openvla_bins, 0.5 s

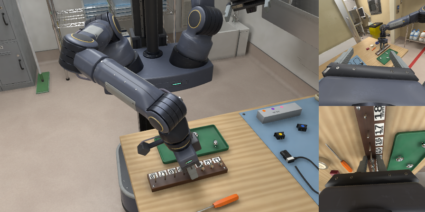R 86 173 760, 31 71 63, -28 -57 78, 27. L 271 -292 873, -30 72 -62, -86 8 51, 110. Camera 625, -2 -80 -60

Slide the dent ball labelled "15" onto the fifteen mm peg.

128 108 113 104 99 136 63 128 128 128 128 128 128 255
